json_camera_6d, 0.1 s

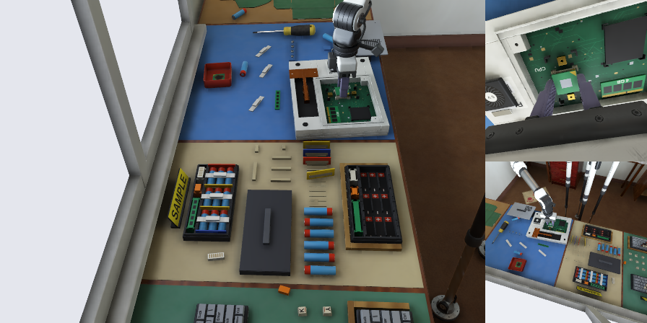R 286 -210 1450, 7 72 69, -1 70 -72, 36. Base. Camera 1679, -8 -72 -69
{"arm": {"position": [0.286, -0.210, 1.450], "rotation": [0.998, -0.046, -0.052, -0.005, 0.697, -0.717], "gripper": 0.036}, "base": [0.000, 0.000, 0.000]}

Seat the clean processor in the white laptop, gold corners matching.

{"arm": {"position": [0.285, -0.208, 1.451], "rotation": [1.000, -0.006, -0.017, -0.007, 0.730, -0.683], "gripper": 0.000}, "base": [0.000, 0.000, 0.000]}
